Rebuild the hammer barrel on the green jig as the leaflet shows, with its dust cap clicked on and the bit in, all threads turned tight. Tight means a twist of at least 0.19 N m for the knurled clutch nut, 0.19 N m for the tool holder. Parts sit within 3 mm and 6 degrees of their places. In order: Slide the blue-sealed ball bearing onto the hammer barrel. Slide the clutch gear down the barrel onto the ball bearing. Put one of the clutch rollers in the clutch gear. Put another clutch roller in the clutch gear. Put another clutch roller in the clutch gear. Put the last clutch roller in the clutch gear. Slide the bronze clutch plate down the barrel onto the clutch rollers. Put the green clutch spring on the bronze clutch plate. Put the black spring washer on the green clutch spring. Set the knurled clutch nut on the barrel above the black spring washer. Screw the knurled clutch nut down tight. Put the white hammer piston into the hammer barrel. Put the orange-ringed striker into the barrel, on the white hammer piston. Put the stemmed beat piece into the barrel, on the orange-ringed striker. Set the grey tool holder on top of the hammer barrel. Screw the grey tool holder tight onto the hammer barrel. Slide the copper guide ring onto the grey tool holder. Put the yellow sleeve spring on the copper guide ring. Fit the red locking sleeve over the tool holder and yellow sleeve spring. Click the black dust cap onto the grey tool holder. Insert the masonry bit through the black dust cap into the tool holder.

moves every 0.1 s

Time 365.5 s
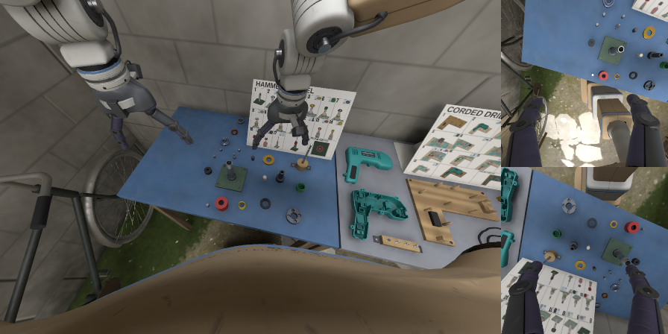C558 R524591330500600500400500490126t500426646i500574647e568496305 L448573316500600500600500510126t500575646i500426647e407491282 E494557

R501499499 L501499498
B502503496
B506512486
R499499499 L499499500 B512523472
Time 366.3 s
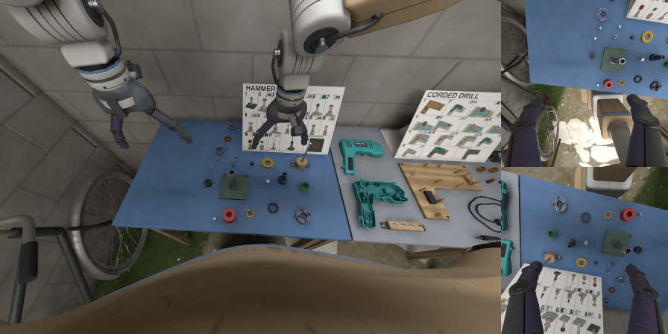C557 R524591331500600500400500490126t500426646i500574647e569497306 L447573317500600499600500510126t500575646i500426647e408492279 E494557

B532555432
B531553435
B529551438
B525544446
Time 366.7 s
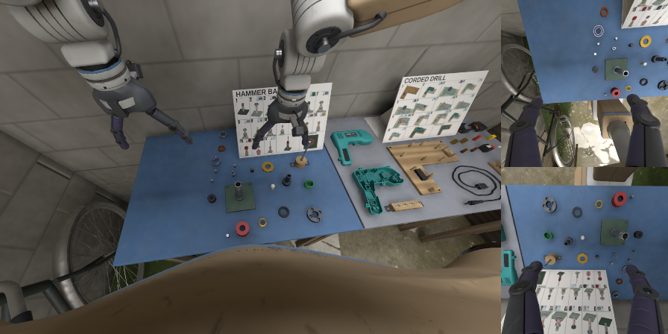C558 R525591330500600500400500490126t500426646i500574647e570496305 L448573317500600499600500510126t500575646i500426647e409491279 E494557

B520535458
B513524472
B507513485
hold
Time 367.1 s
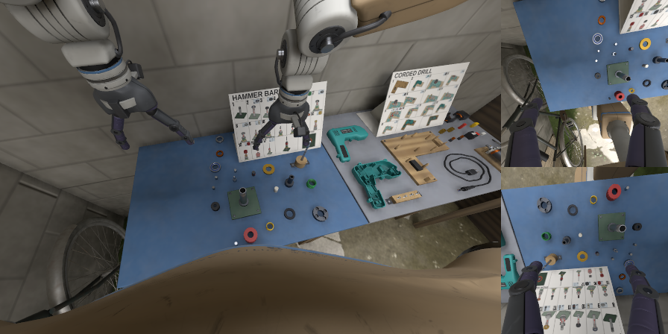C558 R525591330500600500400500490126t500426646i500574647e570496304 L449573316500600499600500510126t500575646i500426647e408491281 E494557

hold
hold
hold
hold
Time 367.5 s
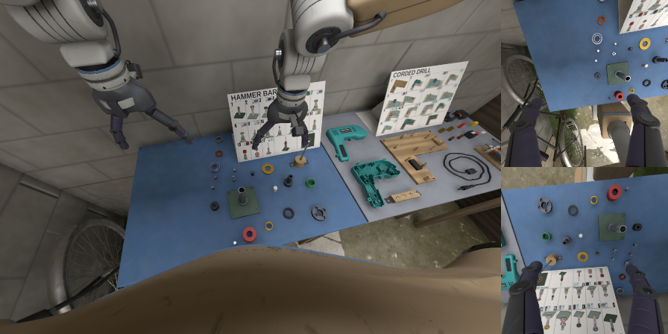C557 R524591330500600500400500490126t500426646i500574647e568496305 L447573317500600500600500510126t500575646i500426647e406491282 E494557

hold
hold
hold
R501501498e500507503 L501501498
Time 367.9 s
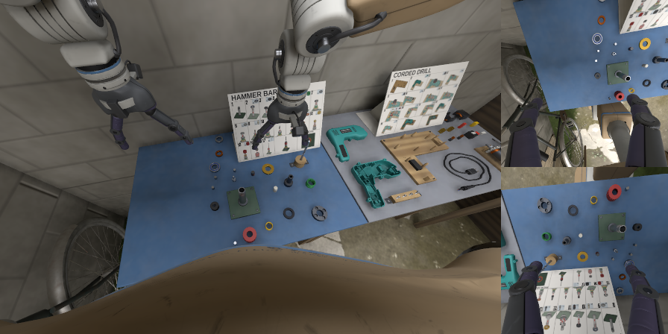C557 R524591330500600500400500490126t500426646i500574647e568496305 L448573316500600500600500510126t500575646i500426647e406491282 E494557

R500507499e503519506 L500507499e500514505
R500514499e504529508 L500514499e499524506
R501520499e504535508 L501519499e499530506
R501525499e503539508 L501524499e499533507
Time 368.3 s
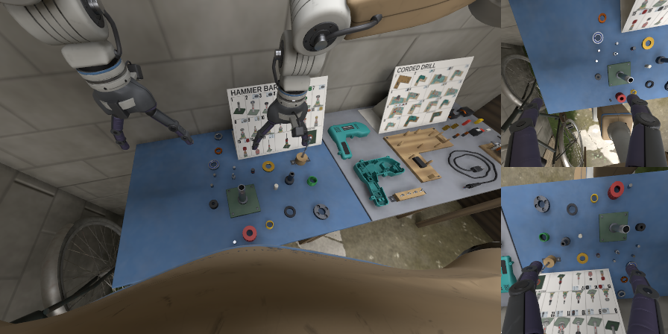C558 R524592330500600500400500490126t500426646i500574647e570500307 L448574317500600500600500510126t500575646i500426647e406493284 E494557

R501527498e502541509 L500528498e498534507
R501524498e501536506 L500524498e499530506
R500520498e500530504 L501520498e500526504
R500519498e499528503 L501519498e501525504
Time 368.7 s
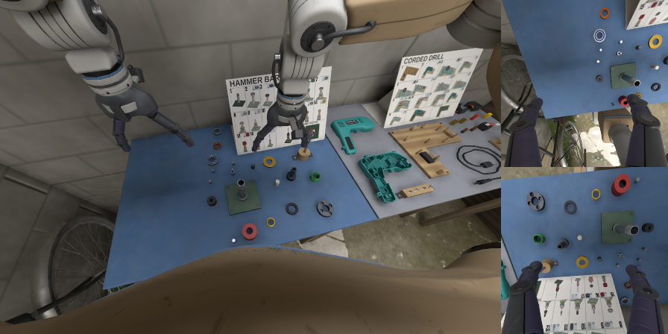C558 R524593330500600500400500490126t500426646i500574647e572507310 L448575316500600500600500510126t500575646i500426647e405497285 E494557

R501520499e499529503 L501519498e501524503
R501519499e500528503 L501519499e501523502
R500519499e500529503 L501519499e501522502
R501519498e499529504 L500519499e501522502
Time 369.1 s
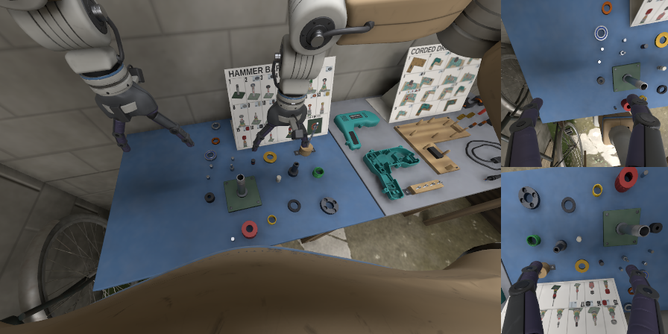C558 R524593330500600500400500490126t500426646i500574647e572509311 L448575316500600499600500510126t500575646i500426647e404497286 E494557

R501519498e499529503 L500518499e501521502
R500519498e499530503 L500519498e501521501
R500516499e499526502 L501515498e502519500
R501509499e499516500 L501509498e502513500
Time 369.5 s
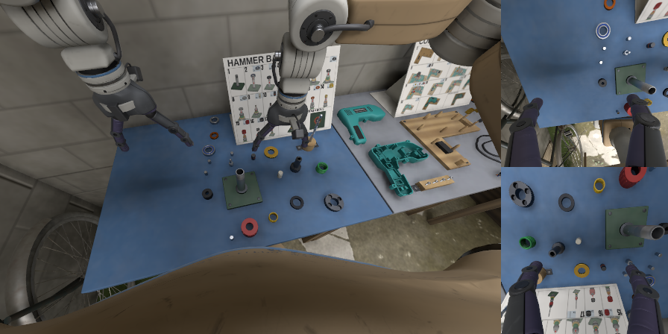C558 R524592329500600500400500490126t500426646i500574647e573511312 L448574315500600500600500510126t500575646i500426647e404497285 E494557

hold
hold
hold
hold
hold
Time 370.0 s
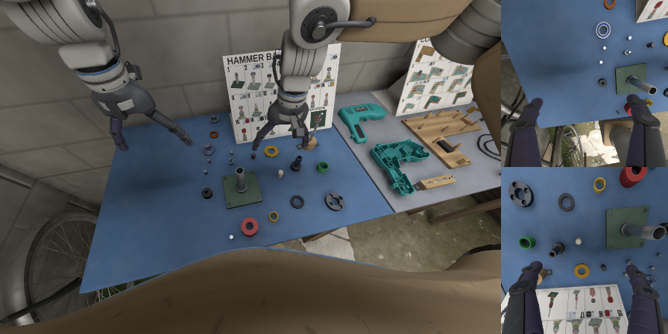C558 R524591329500600500400500490126t500426646i500574647e573512312 L448573315500600500600500510126t500575646i500426647e405497285 E494557

Rt500508500i500492500 L502505503499493500500t500492500i500508500e505501503
Rt500512500i500488500 L504510508498486500500t500488500i500512500e510501505
Rt500511500i500489500 L505515512498480499500t500489500i500512500e513502507
Rt500509499i500490499 L506518515498476499500t500491500i500511500e514503508
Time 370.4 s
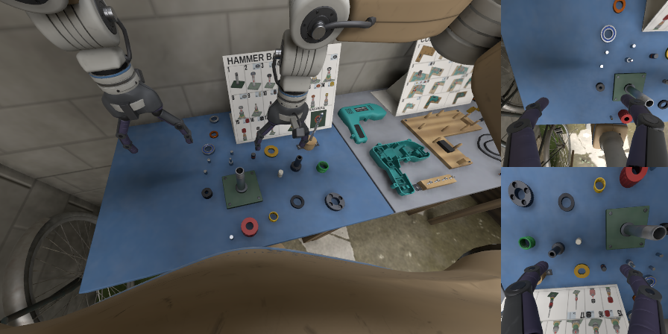C558 R524591329500600500400500490110t500436646i500563647e573512312 L449577319501600497596500527110t500564646i500437647e408497287 E494557

Rt500507500i500489500 L507521518498472499500t500493500i500511500e516504509
Ri500489500 L507524520498469498500i500511500e516510511
Rt500506500i500488500 L507526521498466497500t500495500i500511500
Rt500506500i500489500 L507527522498465497500t500494500i500511500
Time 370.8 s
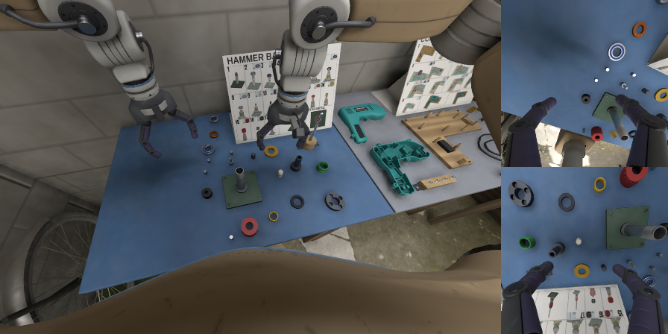C558 R524591329500600500400500490090t500444646i500551647e573512311 L452588328505600494574500567091t500556646i500449647e414502291 E494557

Rt500507500i500496500 L507526522498465497500t500493500i500511500
Rt500508500i500495500 L508527522499464497500t500492500i500504500
Rt500508500 L508527521500465496500t500492500i500505500
Rt500499500i500493499 L508528521500465496500t500492500i500504500
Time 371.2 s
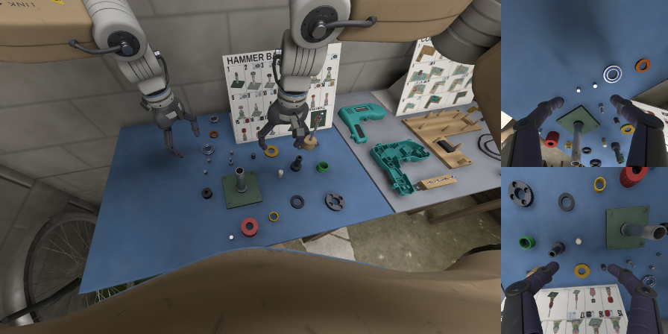C558 R524591329500600500400500490074t500453646i500544647e573512311 L455600337513599495531500595073t500547646i500458647e417514296 E494557

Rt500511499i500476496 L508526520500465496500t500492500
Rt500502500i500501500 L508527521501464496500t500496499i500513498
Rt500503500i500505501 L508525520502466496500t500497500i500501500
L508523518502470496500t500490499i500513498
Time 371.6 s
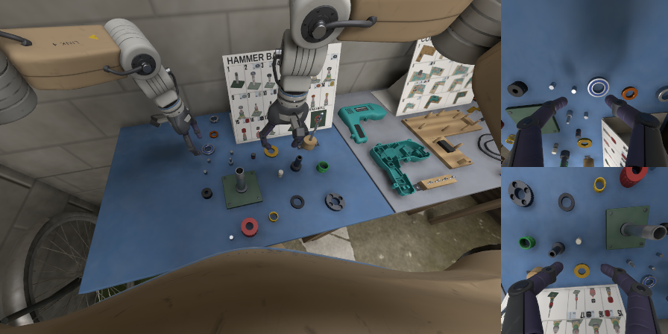C558 R524591329500600500400500490062t500458646i500537646e573512311 L459611347519598503481501598057t500540646i500467646e419526299 E494557

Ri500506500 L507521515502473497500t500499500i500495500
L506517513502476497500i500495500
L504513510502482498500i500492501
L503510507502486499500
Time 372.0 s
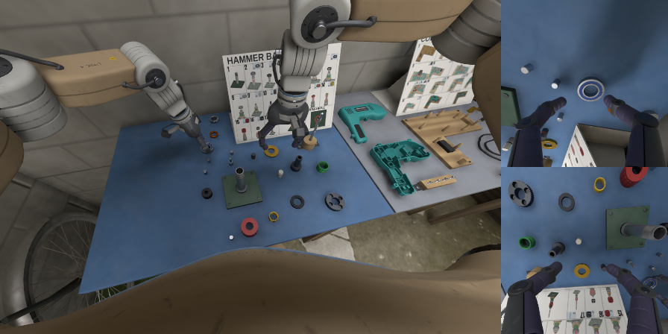C558 R524591329500600500400500490069t500457646i500542647e573512311 L461619353520597511448501586059t500539646i500463646e421534300 E494557

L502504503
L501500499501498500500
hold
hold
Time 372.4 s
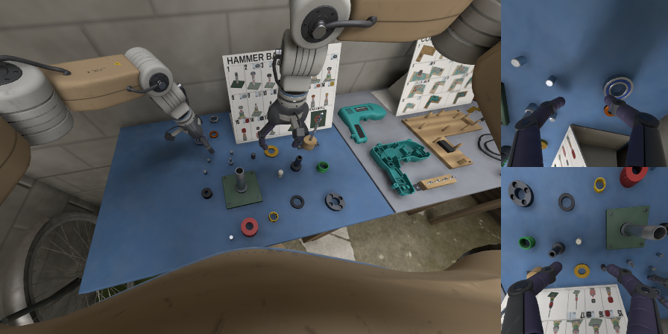C558 R524591329500600500400500490069t500457646i500543646e573512311 L461621355519597514443500582061t500539646i500462647e421535300 E494557

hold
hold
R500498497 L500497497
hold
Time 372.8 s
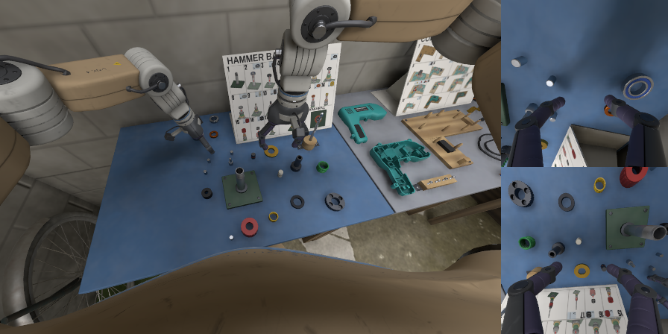C558 R524591329500600500400500490069t500457646i500543646e573512311 L461621354519597514443500582061t500539646i500462647e421535300 E494557

hold
hold
hold
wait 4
L493494506502496497500
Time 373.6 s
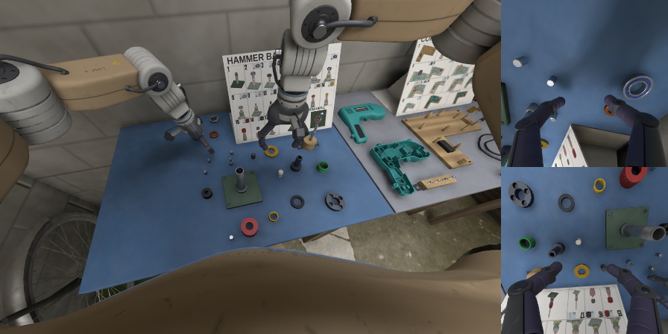C558 R524591329500600500400500490069t500457646i500543646e573512311 L461621354519597514443500582061t500539646i500462647e421535300 E494557

L485490515504492494500
L475495527508487491500
L470504534510485489500
L471506531510486490500
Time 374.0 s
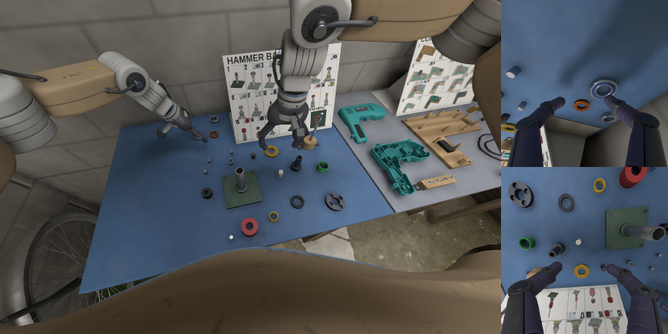C558 R524591329500600500400500490069t500457646i500543646e573512311 L451620368528591529428500569061t500539646i500462647e413538298 E494557

L479503522508490493500
L490501511505494497500
hold
hold
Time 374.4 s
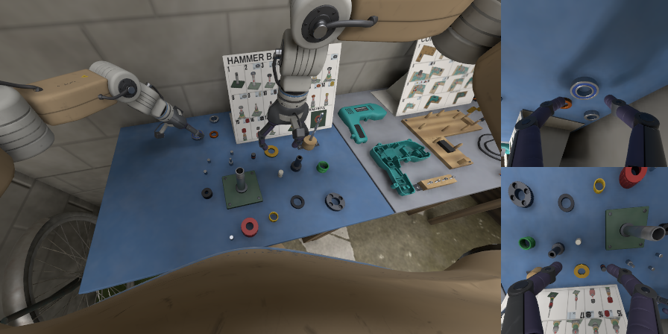C558 R524591329500600500400500490069t500457646i500543646e573512311 L447621372530588536423500564061t500539646i500462647e409541297 E494557

L500498498
hold
hold
hold
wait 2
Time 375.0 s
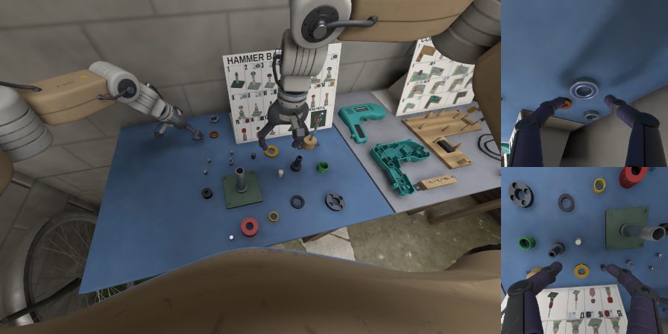C558 R524591329500600500400500490069t500457646i500543646e573512311 L447621372530588536423499564061t500539646i500462647e409541297 E494557

L501505499
L501512499
L502513499
L502510499t500494500i500506500
